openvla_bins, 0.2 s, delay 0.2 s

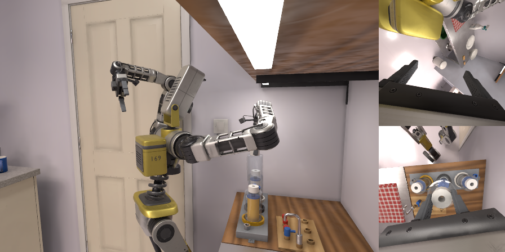R 307 118 1182, -15 98 15, 15 -12 98, 43. L -295 -113 1159, 30 83 -48, 30 -56 -78, 110. Base. Camera 586, -2 -99 -12

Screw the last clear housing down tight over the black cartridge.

128 142 130 128 128 128 80 128 128 128 128 128 128 255 128 128 128
